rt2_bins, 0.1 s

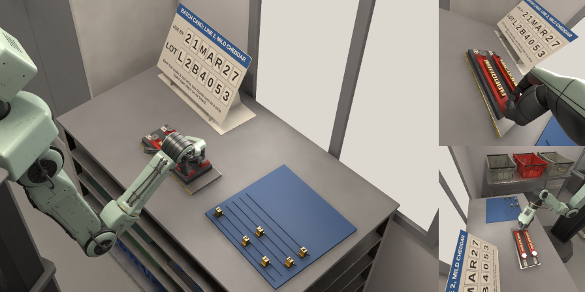R 532 -148 853, 0 0 -100, 99 13 0, 7, tips 20 38 148, 21 76 149, 8 52 81, -13 49 72. Camera -517 -743 2249, 62 28 -73, 42 -91 0

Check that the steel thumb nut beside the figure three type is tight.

0 128 128 128 128 128 114 255 128 128 128 128 128 128 128 128 127 128 128 127
